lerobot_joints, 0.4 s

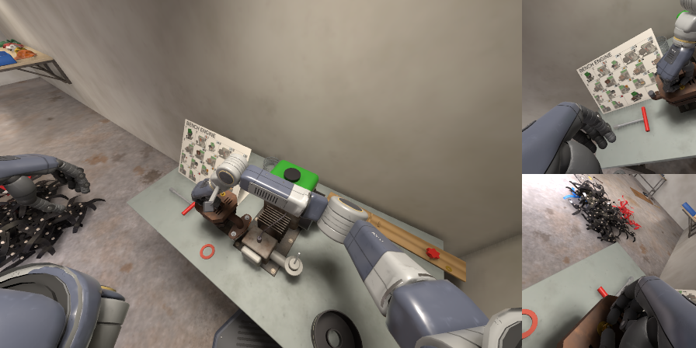R joints -12 61 -64 69 58 -64 -9, 434 221 187, 0 0 -100, 20 98 0, 0, tips 18 35 105, 19 57 107, 7 44 71, -10 40 63, -21 40 57. L joints 97 69 -32 110 91 -114 -6, 297 435 412, 0 -1 -100, -99 17 0, 35, tips 15 -22 124, 21 -72 126, 4 -72 125, -13 -73 121, -28 -74 110. Torso joints 601. Base. Head 5 47. Camera 113 9 722, 68 5 -73, 8 -100 0
{"right_j1.pos": -11.6, "right_j2.pos": 61.3, "right_j3.pos": -64.1, "right_j4.pos": 68.7, "right_j5.pos": 58.5, "right_j6.pos": -63.8, "right_j7.pos": -9.1, "right_grip.pos": 0, "right_thumb_x.pos": 17.7, "right_thumb_y.pos": 35.4, "right_thumb_z.pos": 105.3, "right_index_x.pos": 18.7, "right_index_y.pos": 56.7, "right_index_z.pos": 106.8, "right_middle_x.pos": 6.6, "right_middle_y.pos": 43.5, "right_middle_z.pos": 70.6, "right_ring_x.pos": -10.1, "right_ring_y.pos": 39.8, "right_ring_z.pos": 63.0, "right_little_x.pos": -21.1, "right_little_y.pos": 39.5, "right_little_z.pos": 56.8, "left_j1.pos": 96.7, "left_j2.pos": 69.2, "left_j3.pos": -31.8, "left_j4.pos": 109.9, "left_j5.pos": 91.1, "left_j6.pos": -113.6, "left_j7.pos": -6.5, "left_grip.pos": 37, "left_thumb_x.pos": 14.7, "left_thumb_y.pos": -21.8, "left_thumb_z.pos": 124.1, "left_index_x.pos": 21.1, "left_index_y.pos": -72.2, "left_index_z.pos": 125.6, "left_middle_x.pos": 4.3, "left_middle_y.pos": -71.9, "left_middle_z.pos": 125.2, "left_ring_x.pos": -12.7, "left_ring_y.pos": -72.9, "left_ring_z.pos": 121.4, "left_little_x.pos": -27.9, "left_little_y.pos": -74.4, "left_little_z.pos": 109.7, "t1.pos": 600.8, "forward.pos": 0.0, "left.pos": 0.0, "turn_left.pos": 0.0, "pan.pos": 4.6, "tilt.pos": 47.0}

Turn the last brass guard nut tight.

{"right_j1.pos": -18.6, "right_j2.pos": 58.3, "right_j3.pos": -64.5, "right_j4.pos": 75.8, "right_j5.pos": 24.8, "right_j6.pos": -77.9, "right_j7.pos": 47.9, "right_grip.pos": 0, "right_thumb_x.pos": 18.7, "right_thumb_y.pos": 40.4, "right_thumb_z.pos": 103.3, "right_index_x.pos": 19.7, "right_index_y.pos": 51.7, "right_index_z.pos": 104.8, "right_middle_x.pos": 6.7, "right_middle_y.pos": 43.6, "right_middle_z.pos": 66.6, "right_ring_x.pos": -10.1, "right_ring_y.pos": 39.8, "right_ring_z.pos": 59.2, "right_little_x.pos": -21.1, "right_little_y.pos": 39.8, "right_little_z.pos": 54.3, "left_j1.pos": 96.7, "left_j2.pos": 69.3, "left_j3.pos": -31.8, "left_j4.pos": 109.8, "left_j5.pos": 91.0, "left_j6.pos": -113.6, "left_j7.pos": -6.6, "left_grip.pos": 37, "left_thumb_x.pos": 15.0, "left_thumb_y.pos": -21.4, "left_thumb_z.pos": 124.9, "left_index_x.pos": 21.0, "left_index_y.pos": -72.1, "left_index_z.pos": 125.7, "left_middle_x.pos": 4.3, "left_middle_y.pos": -71.5, "left_middle_z.pos": 125.4, "left_ring_x.pos": -12.7, "left_ring_y.pos": -73.0, "left_ring_z.pos": 121.3, "left_little_x.pos": -28.5, "left_little_y.pos": -73.7, "left_little_z.pos": 109.5, "t1.pos": 600.6, "forward.pos": 0.0, "left.pos": 0.0, "turn_left.pos": 0.0, "pan.pos": 4.6, "tilt.pos": 47.0}
